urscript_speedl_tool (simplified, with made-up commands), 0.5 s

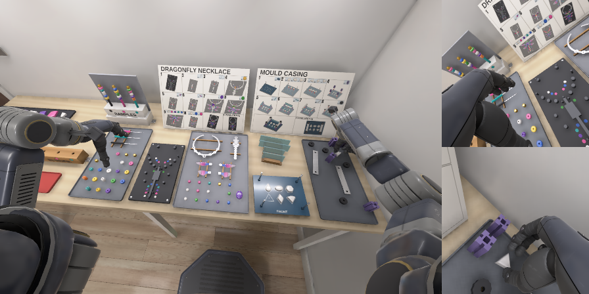R 542 625 460, 0 100 0, 100 0 9, 25, tips 15 27 124, 23 67 125, 6 67 126, -10 40 66, -22 39 60. L -333 433 327, 0 100 0, -9 0 -100, 96, tips 15 12 123, 21 -106 124, 4 -106 125, -13 -107 122, -28 -104 102. Base. Camera 663, 0 80 61, 100 0 0

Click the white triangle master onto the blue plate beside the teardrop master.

right: speedl(in_tool([0.000, 0.002, 0.037, 0.00, 0.00, -0.02]), a=5)
right: rq_move(189)
right: set_thumb([0.000, 0.000, 0.000])
right: set_index([0.000, 0.000, 0.000])
right: set_middle([0.000, 0.000, 0.000])
right: set_ring([0.000, 0.000, 0.000])
right: set_little([0.000, 0.000, 0.000])
left: speedl(in_tool([0.000, 0.000, 0.000, 0.00, 0.00, 0.00]), a=5)
left: rq_move(0)
left: set_thumb([0.000, 0.000, 0.000])
left: set_index([0.000, 0.000, 0.000])
left: set_middle([0.000, 0.000, 0.000])
left: set_ring([0.000, 0.000, 0.000])
left: set_little([0.000, 0.000, 0.000])
set_base([0.000, 0.000, 0.000])
